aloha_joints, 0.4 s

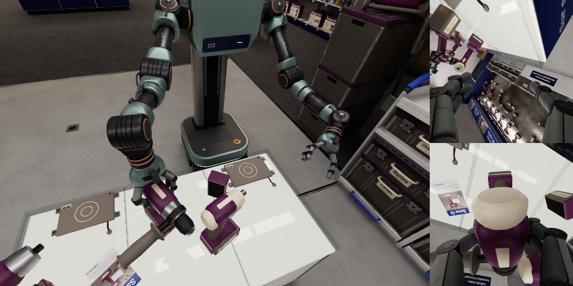R joints 66 20 35 14 -96 -132, 690 -427 224, 11 7 -99, -43 90 1, 47, tips 0 -31 145, 12 33 147, -12 34 147. L joints 31 12 55 -100 61 37, 703 162 141, 55 -76 -33, 60 64 -48, 100, tips 0 59 145, 12 -58 147, -12 -58 147. Torso joints 459. Camera 1021 -396 746, -66 26 -71, 34 94 3
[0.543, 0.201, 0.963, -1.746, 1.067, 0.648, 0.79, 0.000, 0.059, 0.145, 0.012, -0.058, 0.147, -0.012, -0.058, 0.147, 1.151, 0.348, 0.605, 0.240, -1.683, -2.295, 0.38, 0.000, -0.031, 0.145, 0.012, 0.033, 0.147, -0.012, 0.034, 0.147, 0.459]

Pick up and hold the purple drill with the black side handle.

[0.648, 0.178, 0.983, -1.943, 1.284, 0.607, 0.79, 0.000, 0.059, 0.145, 0.012, -0.058, 0.146, -0.012, -0.058, 0.146, 1.261, 0.270, 0.624, 0.115, -1.851, -1.985, 0.26, 0.000, -0.005, 0.136, 0.012, 0.012, 0.141, -0.012, 0.013, 0.141, 0.459]
